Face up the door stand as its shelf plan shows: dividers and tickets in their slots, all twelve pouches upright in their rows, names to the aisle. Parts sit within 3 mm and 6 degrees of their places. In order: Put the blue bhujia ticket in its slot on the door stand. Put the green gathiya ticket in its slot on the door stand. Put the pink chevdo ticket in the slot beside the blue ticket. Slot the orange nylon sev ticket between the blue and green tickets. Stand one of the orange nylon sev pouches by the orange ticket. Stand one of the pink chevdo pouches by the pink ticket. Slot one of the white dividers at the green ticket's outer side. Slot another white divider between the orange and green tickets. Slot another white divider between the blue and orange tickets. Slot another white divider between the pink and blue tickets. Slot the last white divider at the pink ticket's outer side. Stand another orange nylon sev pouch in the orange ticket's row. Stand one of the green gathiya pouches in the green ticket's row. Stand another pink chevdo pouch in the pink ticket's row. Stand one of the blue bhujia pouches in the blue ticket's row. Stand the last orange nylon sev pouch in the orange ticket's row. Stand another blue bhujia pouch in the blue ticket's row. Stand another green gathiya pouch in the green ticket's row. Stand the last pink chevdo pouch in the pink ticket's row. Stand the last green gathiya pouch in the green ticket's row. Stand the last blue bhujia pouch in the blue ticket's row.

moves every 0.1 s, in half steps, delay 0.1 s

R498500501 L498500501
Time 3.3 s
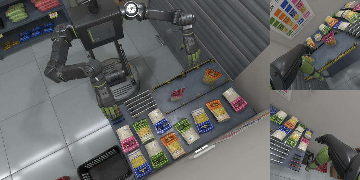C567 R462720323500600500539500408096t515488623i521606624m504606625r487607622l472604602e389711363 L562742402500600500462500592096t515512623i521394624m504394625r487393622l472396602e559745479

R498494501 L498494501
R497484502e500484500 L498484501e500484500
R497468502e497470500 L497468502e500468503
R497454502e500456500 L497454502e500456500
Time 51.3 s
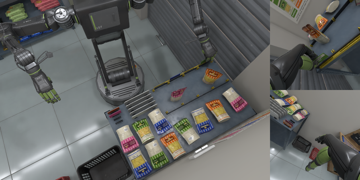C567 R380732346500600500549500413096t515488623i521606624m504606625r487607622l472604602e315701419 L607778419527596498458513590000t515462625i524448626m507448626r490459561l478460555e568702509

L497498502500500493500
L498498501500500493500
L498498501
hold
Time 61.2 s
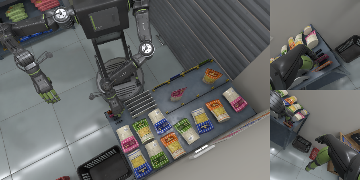C567 R380732346500600500549500413096t515488623i521606624m504606625r487607622l472604602e315701418 L457785330502600497456503590000t515461625i524447626m506447626r490460566l478461559e505726403

L502488503i499503498r500500497l501500497
L502470503r500500497l501499498
L501454502
L501446502
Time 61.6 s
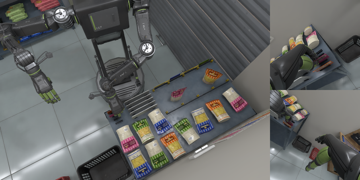C567 R380732346500600500549500413096t515488623i521606624m504606625r487607622l472604602e315701418 L458782330502600497456503590000t515460624i524447625m506446625r490460562l479461556e506725403

L510448508
L525456519e534476500
L548464534500500497500e560478509
L572468550502500496500e581482519
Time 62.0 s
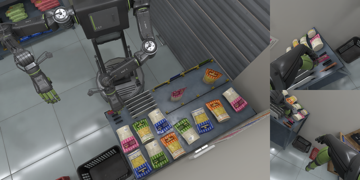C567 R380732346500600500549500413096t515488623i521606624m504606625r487607622l472604602e315701418 L460772332502600497456503590000t515460624i524447625m506446625r490460561l479460556e510720402

L587472561502500496500e594484530
L597472569503500493500e602482541
L602476573503500493500e602484551
L606480575503500493500e601486561
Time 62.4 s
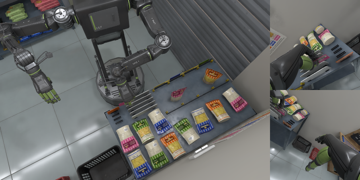C567 R380732346500600500549500413096t515488623i521606624m504606625r487607622l472604602e315701419 L478765344506600498456505590000t515460624i524447625m506446625r490460561l479460556e530716409

L609482575503502493500e599486572
L607488577504502495500e588486577
L607492577504500495500e586486589
L606500575503500493500t500496499i500502500m500502499r500499499l500500499e576490595
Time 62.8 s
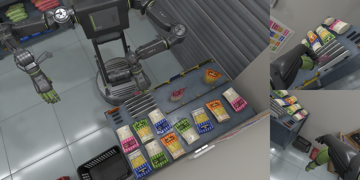C567 R380732346500600500549500413096t515488623i521606624m504606625r487607622l472604602e315701419 L501761360510599498457506590000t515460624i524447625m506446625r490460561l479460556e551713424

L604508572503502493500e564492599
L597522569503502493500e558496604
L575536555504500495500
L547548536
